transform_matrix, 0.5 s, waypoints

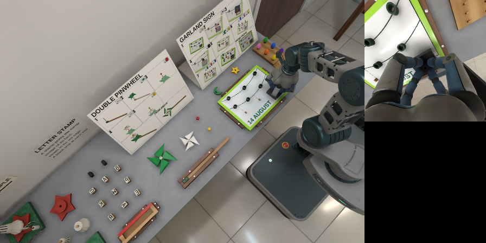R -21 -408 55, 0 0 -100, -26 97 0, 22, tips 0 -20 155, 20 0 155, 0 20 156, -20 0 155. Base. Camera 561 -276 1040, -14 -31 -94, -74 67 -11
matrix: -0.965 -0.262 0.004 -0.021 -0.262 0.965 0.003 -0.408 -0.004 0.002 -1.000 0.055; gripper: 0.022; thumb: 0.000 -0.020 0.155; index: 0.020 0.000 0.155; middle: 0.000 0.020 0.156; ring: -0.020 0.000 0.155
base: 0.000 0.000 0.000

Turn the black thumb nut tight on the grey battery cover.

matrix: -0.963 -0.269 0.001 -0.021 -0.269 0.963 0.001 -0.409 -0.002 0.001 -1.000 0.056; gripper: 0.030; thumb: 0.000 -0.024 0.156; index: 0.024 0.000 0.156; middle: 0.000 0.024 0.156; ring: -0.024 0.000 0.155
